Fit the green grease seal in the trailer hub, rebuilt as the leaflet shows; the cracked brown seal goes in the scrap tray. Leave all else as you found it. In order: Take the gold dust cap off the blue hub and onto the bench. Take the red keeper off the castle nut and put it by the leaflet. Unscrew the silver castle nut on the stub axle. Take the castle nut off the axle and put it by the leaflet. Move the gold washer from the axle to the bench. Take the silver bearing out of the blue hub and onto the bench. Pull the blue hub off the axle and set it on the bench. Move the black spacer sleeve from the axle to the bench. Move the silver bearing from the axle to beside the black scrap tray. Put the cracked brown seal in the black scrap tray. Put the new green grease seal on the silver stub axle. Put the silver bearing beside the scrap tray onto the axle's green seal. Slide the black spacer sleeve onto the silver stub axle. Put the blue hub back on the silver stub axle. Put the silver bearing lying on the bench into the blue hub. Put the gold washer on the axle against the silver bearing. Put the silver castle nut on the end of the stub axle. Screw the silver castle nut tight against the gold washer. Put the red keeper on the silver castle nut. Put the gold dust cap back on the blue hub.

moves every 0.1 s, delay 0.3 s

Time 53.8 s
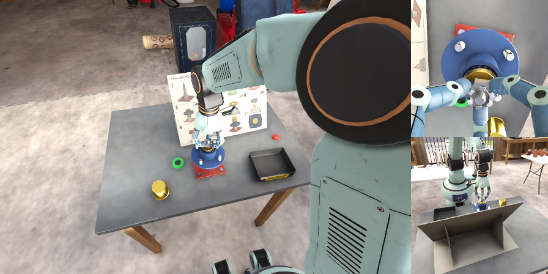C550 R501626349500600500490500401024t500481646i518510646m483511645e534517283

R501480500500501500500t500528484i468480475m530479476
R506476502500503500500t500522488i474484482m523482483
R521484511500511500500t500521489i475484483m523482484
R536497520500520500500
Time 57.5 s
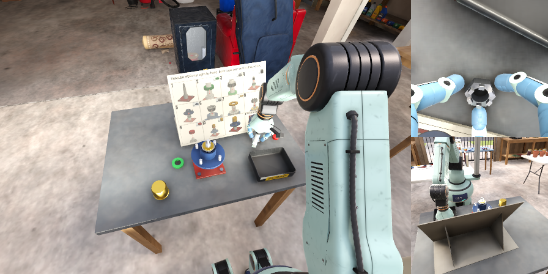C550 R555659379500600500400500490049t500466647i528515646m473515646e551539313

R500460500t500522494i477488490m523487489
R499453499t500502501i501501501m498501501
R494450497i508505503m491505503
R488453493
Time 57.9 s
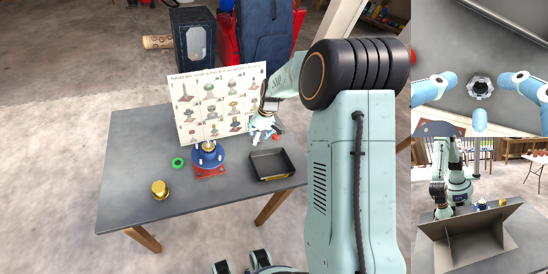C550 R555651379500600500400500490040t500469645i523513645m477513645e551534308

R477462487t500496501
R467471482
R460481479
R457488478
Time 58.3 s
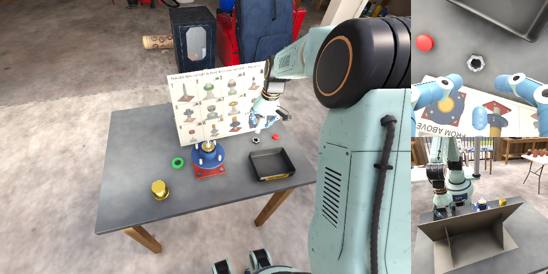C550 R551631377500600500400500490045t500469646i526515646m474515646e548525298

R456491477
R456491477
R456492476
R456492476
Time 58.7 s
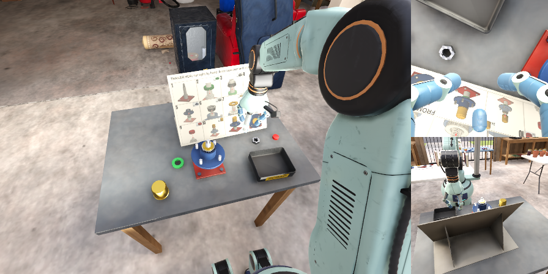C550 R532622366501600500400501490047t500468646i527516647m473516647e543519289

R456491477
R458492478
R464494481
R474495486
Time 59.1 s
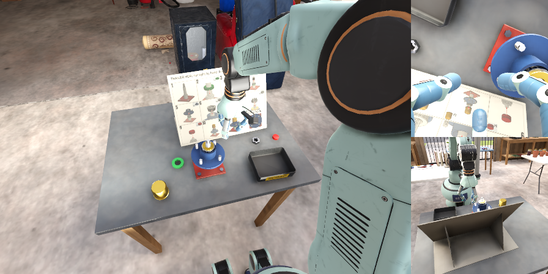C550 R515619357501600500400501490047t500468646i527516647m473516647e538516282

R487497493
R496499498
hold
hold
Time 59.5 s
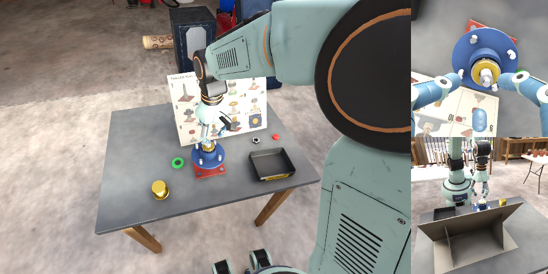C550 R501616349501600500400501490047t500468646i527516647m473516647e536515279

hold
Rt500493502i507504502m494504502
Rt500477505i521512504m480512504
Rt500462503i535520502m466520502
Rt500461499i536521498m463521498
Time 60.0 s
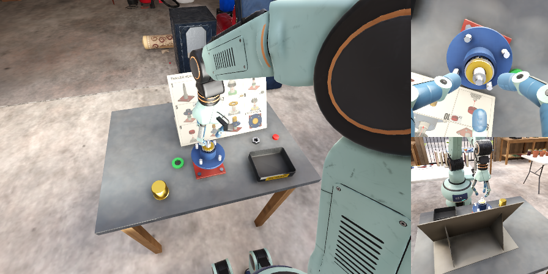C550 R501616349500600500400500490054t500465648i530518648m470518648e536515279

Rt500471496i526515496m473515496
Rt500484496
hold
Rt500498499
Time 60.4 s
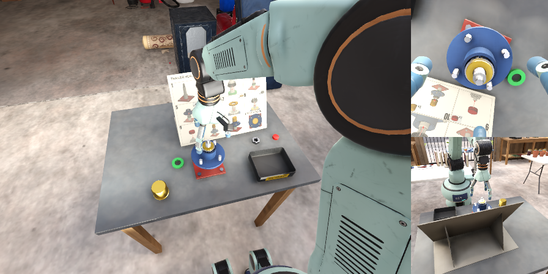C550 R501616349500600500400500490136t500424649i566538648m434538649e536515279

Rt500505500i496497499m505497499
R500503500t500513500i490494500m510494500
R500507500t500512500
R500508500t500510499i491495499m509495499
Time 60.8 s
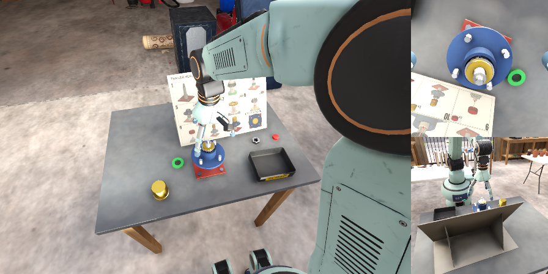C550 R501616349500600500400500490142t500419647i570540647m430540647e536515279

R500508500t500506499i491495499m509495499
R500508500t500505500i491495500m509495500
R500508500t500505500i490494500m510494500
R500508500t500506500i489494500m511494500
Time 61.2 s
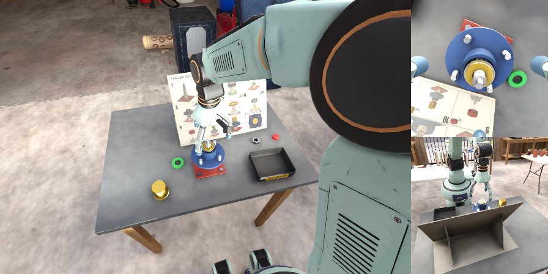C550 R501619349500600500400500490116t500433647i557533647m443533647e535516280

R500507500t500508500i490494500m510494500
R500507500t500508500i490494500m510494500
R500508500t500508500i489494495m511494495
R500508500t500508500i490494492m510494492
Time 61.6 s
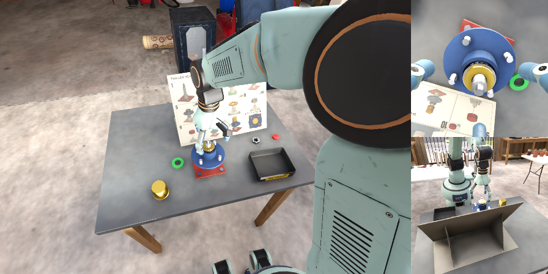C550 R501623349500600500400500490094t500440647i545526646m455526646e535516282

R500508500t500509500i489494487m511494487
R500508500t500510498i496498494m504498494
R500508500t500512493i496498494m504498494
R500507500t500512490
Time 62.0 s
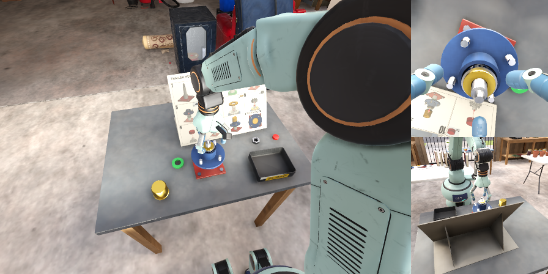C550 R501626349500600500400500490066t500450647i532518639m468518639e534517283

R500506500t500510491i499499499m501499499
R500505500t500506499i495497498m505497498
R500504500t500497503i500500499m500500499
R500505500t500500499i500500499m500500499
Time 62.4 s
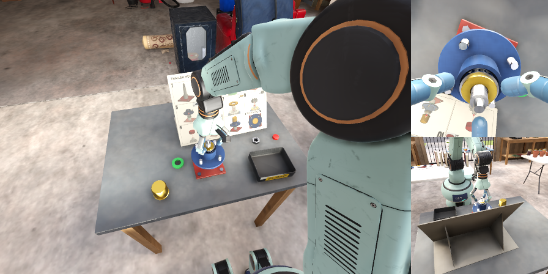C550 R501629349500600500400500490051t500465637i528516633m472516633e534518285

R500505500t500501494
hold
hold
Rt500505499i496497500m504497500
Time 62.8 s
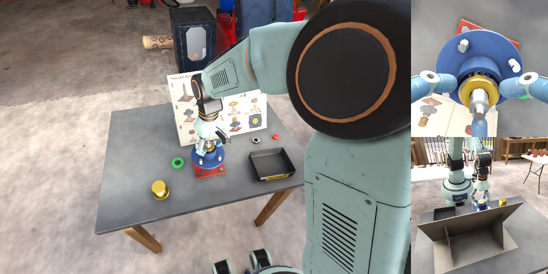C550 R501631349500600500400500490049t500466636i527516633m473516633e533519285

hold
Ri496498500m504498500
Ri495498500m505498500
Rt500507500i496498500m504498500
Rt500506500i496498500m504498500
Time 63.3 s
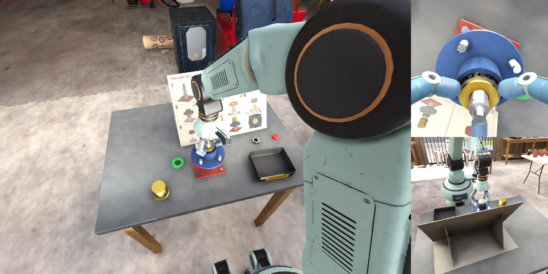C550 R501632349500600500400500490041t500471633i525514633m475514633e533519285

Ri500499500m500499500
Rt500500498i497498498m503497498
Rt500502497i494496496m506496496
hold
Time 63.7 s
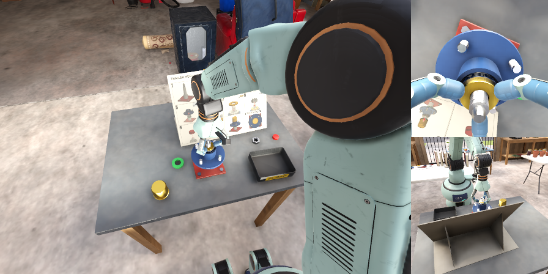C550 R501631349500600500400500490035t500475634i522513633m478513634e533519285

hold
Ri494498497m506498497
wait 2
R500496500t500506497i491496495m510496495
R500489500t500509495i487494492m514493492
R500479500i486493492
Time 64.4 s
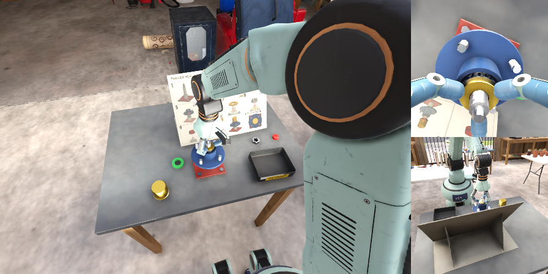C550 R501632349500600500400500490036t500474633i522512633m478512633e533519285

R498472496m515493491
R488478483
R478489468
R472499460
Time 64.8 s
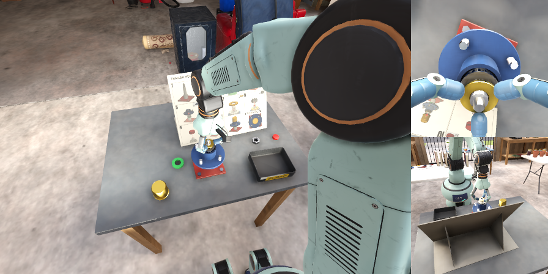C550 R501625349500600500400500490035t500474632i522512633m478512633e535516281

R471507458
R472514460
R474520462499501501500
R480531472
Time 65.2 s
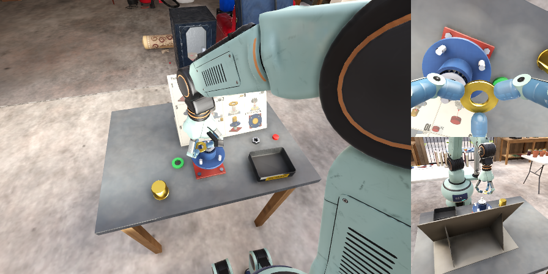C550 R489622333501600501400501490035t500474632i522512633m478512633e535513274

R487543482
R494550492
R498551498
R500542500
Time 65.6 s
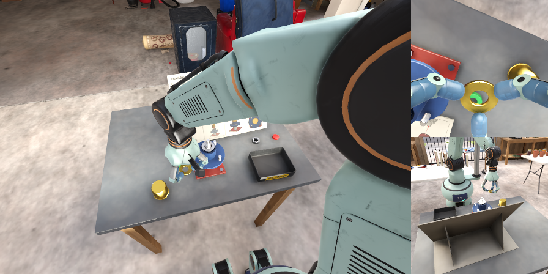C550 R481635320500600500400500491035t500474632i522512633m478512633e529515276

R501531500
R501517500
hold
hold
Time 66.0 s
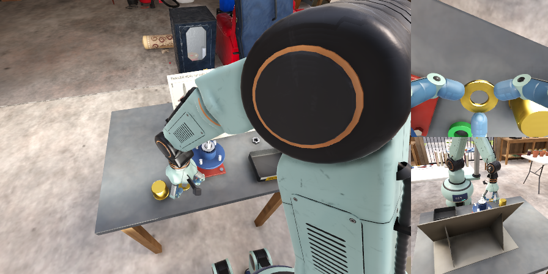C550 R480652319500600500400500491035t500474632i522512633m478513633e521522284

hold
R500509500
R500517500
R500517500
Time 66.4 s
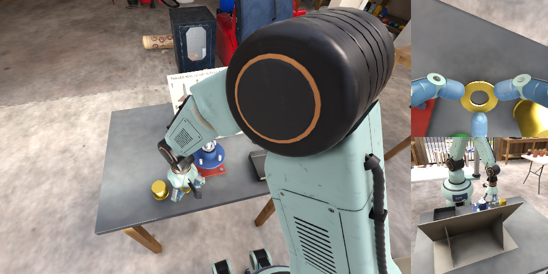C550 R480655319500600500400500491035t500474632i522512633m478513633e520522285

R500513500t500507497i489495494m512495494
R500507500t500502499i496498498m504498498
R500503500t500499500i501500500m499500500
Rt500497500i503502500m497502500
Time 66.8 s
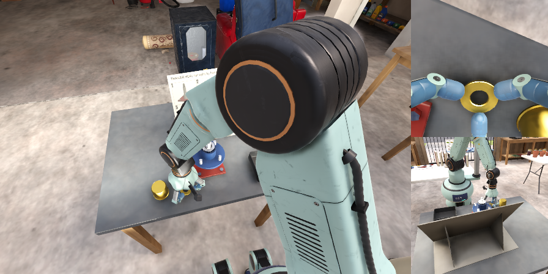C550 R481661319500600500400500491035t500474632i522512633m478513633e517526288

Rt500494500i505503500m495503500
Ri506504500m494504500
hold
R500498500i502501500m498501500
